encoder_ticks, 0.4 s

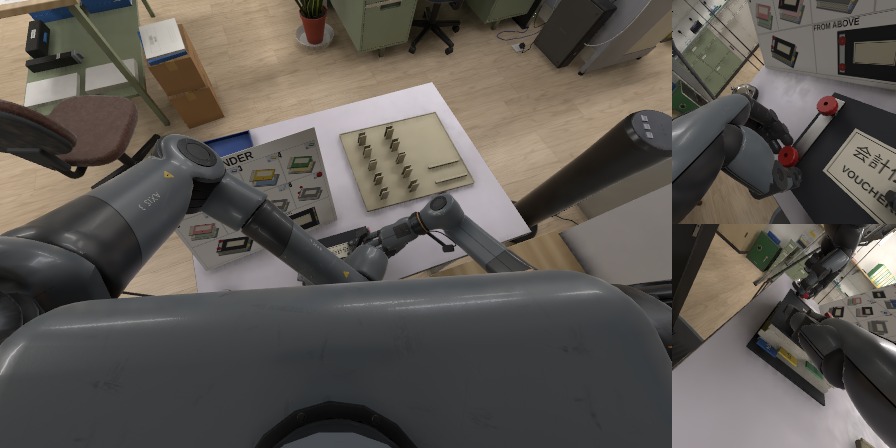R joints -1 34 -30 68 -88 69 58, 323 -156 726, -2 24 -97, -25 94 24, 28, tips 58 103 74, 33 143 97, 6 153 102, -22 145 97. L joints 62 10 -118 106 64 -96 -152, 247 29 786, -1 0 -100, -11 -99 0, 28, tips 18 -25 123, 26 -69 125, 6 -70 125, -13 -42 61. Torso joints 771. Base. Head -4 68. Camera 105 -4 1500, 38 -3 -93, -7 -100 0
2032,2438,1709,2826,1052,2832,2705,28,58,103,74,33,143,97,6,153,102,-22,145,97,2757,2162,710,3255,2779,959,313,28,18,-25,123,26,-69,125,6,-70,125,-13,-42,61,771,0,0,2048,2005,2821

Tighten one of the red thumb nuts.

2035,2444,1695,2834,1014,2804,2736,13,58,104,74,33,140,100,6,129,122,-22,145,97,2670,2239,865,3195,2912,982,538,30,17,-24,123,26,-70,125,6,-69,125,-13,-41,65,770,0,0,2048,2005,2821
